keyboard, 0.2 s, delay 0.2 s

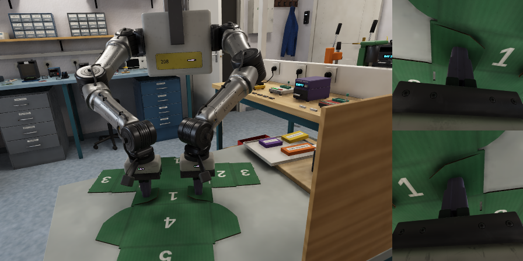R -166 406 617, 0 100 0, -100 0 -1, 0. L -14 406 618, 0 100 0, -100 0 -1, 0. Camera 429, -2 34 94, 100 5 0

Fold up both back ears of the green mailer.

R> a1 r5 L> r4
